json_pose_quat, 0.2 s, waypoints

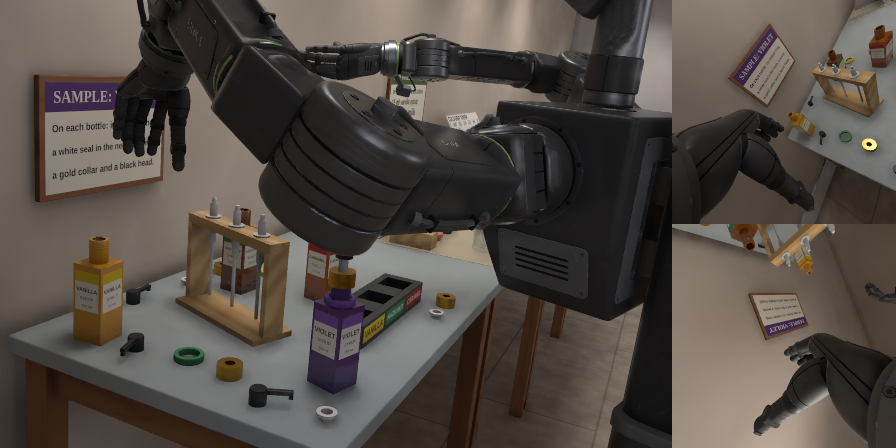R 618 -57 1245, 96 14 24, -3 91 -41, 81, tips 13 -10 103, 18 89 104, 3 90 105, -11 90 102, -24 88 86. L 371 430 1121, 0 0 -100, -98 22 0, 81, tips 13 10 103, 18 -89 104, 3 -90 105, -11 -90 102, -24 -88 86. Base. Camera -294 861 1249, 65 -72 -24, -72 -69 9
{"right": {"position": [0.618, -0.057, 1.245], "rotation": [0.779, -0.178, 0.591, -0.116], "gripper": 0.081, "thumb": [0.013, -0.010, 0.103], "index": [0.018, 0.089, 0.104], "middle": [0.003, 0.090, 0.105], "ring": [-0.011, 0.090, 0.102], "little": [-0.024, 0.088, 0.086]}, "left": {"position": [0.371, 0.430, 1.121], "rotation": [0.001, 0.624, -0.781, 0.000], "gripper": 0.081, "thumb": [0.013, 0.010, 0.103], "index": [0.018, -0.089, 0.104], "middle": [0.003, -0.090, 0.105], "ring": [-0.011, -0.090, 0.102], "little": [-0.024, -0.088, 0.086]}, "base": [0.000, 0.000, 0.000]}

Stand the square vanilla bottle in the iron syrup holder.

{"right": {"position": [0.625, -0.079, 1.195], "rotation": [0.564, 0.043, 0.824, -0.033]}, "left": {"position": [0.371, 0.430, 1.122], "rotation": [0.000, 0.627, -0.779, 0.003]}}
